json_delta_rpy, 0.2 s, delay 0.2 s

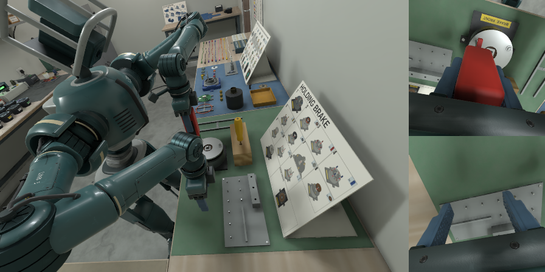R 374 -210 123, 0 1 -100, -11 99 1, 70. L 315 -5 236, -1 0 -100, -14 99 0, 42. Base. Camera 526 -527 637, -24 73 -64, 97 14 -20

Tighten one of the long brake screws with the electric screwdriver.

{"left": {"position": {"x": -0.1, "y": 2.1, "z": 8.0}, "grip": 0.29}}
